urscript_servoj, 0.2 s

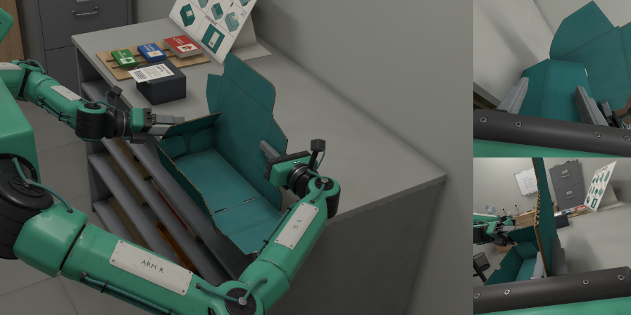R joints 60 39 -60 77 -24 61 -81, 673 -105 920, -3 100 4, 99 3 -10, 2. L joints 50 48 -73 137 -13 -73 127, 552 127 877, 96 -21 -20, 1 -66 75, 70. Torso joints 489. Base. Camera -73 -1155 1777, 44 69 -57, 86 -51 5
servoj([1.0399, 0.6804, -1.0411, 1.3473, -0.4224, 1.0569, -1.4139]) # right
rq_move(249) # right
servoj([0.8716, 0.8304, -1.2795, 2.3925, -0.2306, -1.2804, 2.2184]) # left
rq_move(92) # left
set_torso([0.489])
set_base([0.000, 0.000, 0.0000])

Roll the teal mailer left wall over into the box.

servoj([1.0271, 0.6746, -1.0517, 1.3334, -0.4259, 1.0641, -1.4159]) # right
rq_move(255) # right
servoj([0.8075, 0.6989, -1.3115, 2.3338, -0.4673, -1.4279, 2.2351]) # left
rq_move(58) # left
set_torso([0.488])
set_base([0.000, 0.000, -0.0002])
